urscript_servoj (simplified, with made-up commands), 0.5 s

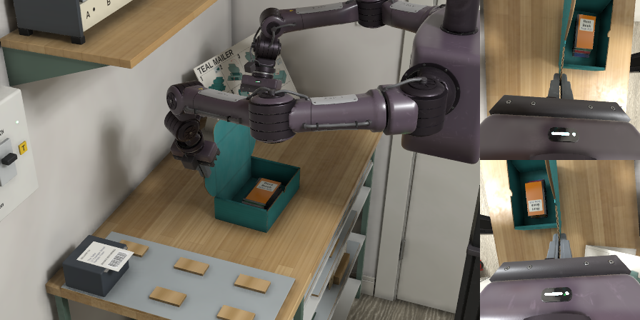R joints 85 30 -95 57 -70 24 30, 610 -146 176, -3 44 -90, 100 0 -3, 2. L joints 89 33 -103 59 -66 30 32, 610 174 177, -3 -44 -90, -100 -1 4, 2. Torso joints 847. Base. Camera -167 1568 1199, 37 -76 -53, -90 -43 -1
right: servoj([1.4846, 0.5182, -1.6590, 0.9975, -1.2240, 0.4201, 0.5290])
right: rq_move(250)
left: servoj([1.5498, 0.5690, -1.7963, 1.0322, -1.1489, 0.5176, 0.5567])
left: rq_move(249)
set_torso([0.847])
set_base([0.000, 0.000, 0.0000])

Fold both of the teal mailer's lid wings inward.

right: servoj([1.4281, 0.6333, -1.5608, 1.1999, -1.1748, 0.2679, 0.7671])
right: rq_move(255)
left: servoj([1.5025, 0.6852, -1.6961, 1.2174, -1.1085, 0.3616, 0.7802])
left: rq_move(255)
set_base([0.000, 0.000, 0.0001])
